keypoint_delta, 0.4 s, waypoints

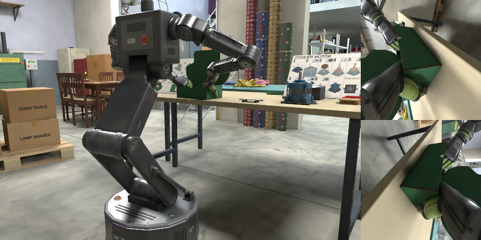R 211 164 1742, 53 74 43, -67 5 74, 3, tips 11 37 123, 17 55 123, 4 56 123, -12 56 121, -27 56 109. L 42 163 1902, 42 73 54, -75 -6 66, 16, tips 17 -31 124, 21 -61 124, 4 -63 123, -13 -61 121, -27 -63 109. Base. Camera 968, 0 18 98, 100 1 0

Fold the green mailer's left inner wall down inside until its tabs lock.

R503516497501496506507496500t509538479i503483492m500493496r500496499l500500500 L498501501518499489494496510t500476490i499511496m500504499r500500500l500500500 B500500500
